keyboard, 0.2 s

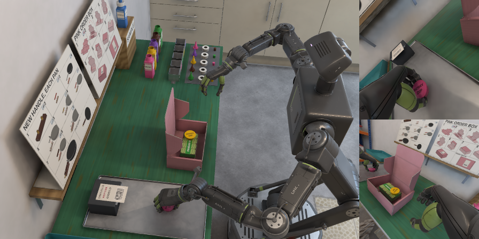R 174 1181 1318, -15 91 -38, -96 -23 -18, 48, tips 15 15 124, 21 78 125, 4 79 125, -13 79 121, -28 81 109. L -23 1337 803, -6 100 1, 97 6 -25, 40, tips 15 -20 124, 21 -74 125, 4 -74 125, -12 -68 122, -27 -71 109. Base. Camera 2160, 1 72 69, 100 -2 0

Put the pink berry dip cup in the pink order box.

L> d3 r37 s1 x15
